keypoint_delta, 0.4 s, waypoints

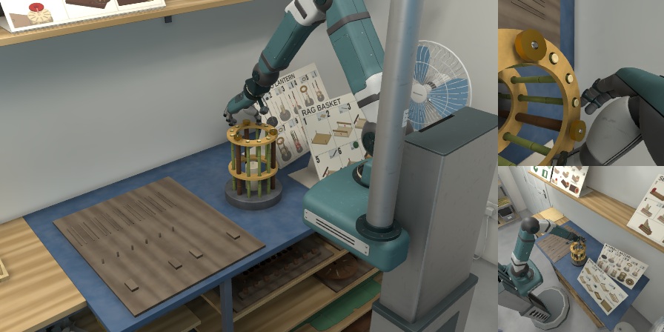R -21 674 1509, 24 86 45, -96 14 25, 69, tips 15 5 124, 22 89 125, 4 89 125. Base. Camera 1764, -1 48 88, 100 2 0

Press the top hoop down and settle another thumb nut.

R500501499486501504514497497t500510500i500497500m500491500 B500500500
